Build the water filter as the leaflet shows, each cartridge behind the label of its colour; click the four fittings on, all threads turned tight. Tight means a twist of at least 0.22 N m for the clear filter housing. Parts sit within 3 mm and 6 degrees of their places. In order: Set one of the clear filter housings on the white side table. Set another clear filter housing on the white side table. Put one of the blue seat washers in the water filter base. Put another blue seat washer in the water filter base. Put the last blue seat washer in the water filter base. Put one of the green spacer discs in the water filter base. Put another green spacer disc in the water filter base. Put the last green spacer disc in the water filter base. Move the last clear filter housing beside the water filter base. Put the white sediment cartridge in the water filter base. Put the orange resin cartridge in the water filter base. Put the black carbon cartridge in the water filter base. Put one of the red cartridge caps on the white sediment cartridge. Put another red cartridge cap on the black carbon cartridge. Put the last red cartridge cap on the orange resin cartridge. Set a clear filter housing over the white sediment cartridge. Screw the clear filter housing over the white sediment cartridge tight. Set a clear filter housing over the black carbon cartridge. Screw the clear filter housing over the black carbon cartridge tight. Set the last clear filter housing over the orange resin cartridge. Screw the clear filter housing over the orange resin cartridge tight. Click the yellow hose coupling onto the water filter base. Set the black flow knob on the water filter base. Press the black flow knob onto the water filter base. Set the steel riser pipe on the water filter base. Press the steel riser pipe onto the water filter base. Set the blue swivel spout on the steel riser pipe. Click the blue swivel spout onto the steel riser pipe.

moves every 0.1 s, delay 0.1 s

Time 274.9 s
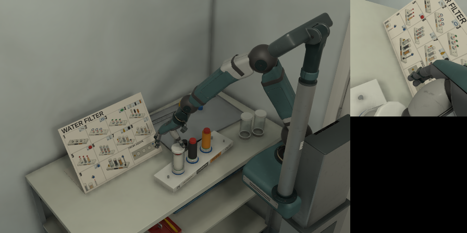C537 R493802592516599495405517528096t511492621i524606624m507606626e574685571

R484503489500497501500t502503501
R482502496t504504502
R482502502t502505502
R484502509500501502500t503505502
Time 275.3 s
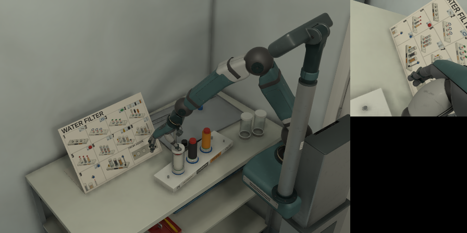C537 R487803587516599496404517523096t511487620i524606624m507606626e570687570

R487501514500503502500t501506502
R493501517500503501500t499507502
R498502518500503501500t499507502
R500502512t501506502
